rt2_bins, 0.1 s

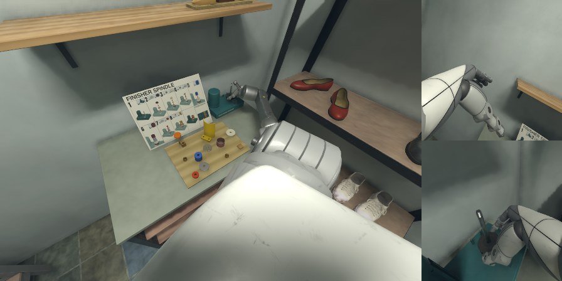R 529 -865 78, 71 4 -71, 5 -100 0, 35, tips 12 12 134, 17 78 136, 7 49 67, -11 47 60. L 505 106 562, 48 -77 -43, -88 -42 -23, 104, tips 9 10 133, 25 -112 135, 6 -113 135, -11 -113 131. Base. Head -53 50. Camera 101 -63 673, 38 -51 -77, -80 -60 0

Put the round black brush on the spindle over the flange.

0 128 128 127 128 128 128 206 128 128 128 128 128 128 128 128 128 128 128 128 128 128 128 128 128 128 0 128 128 128 128 128 128 128 128 128 128 128 128 128 128 128 128 128
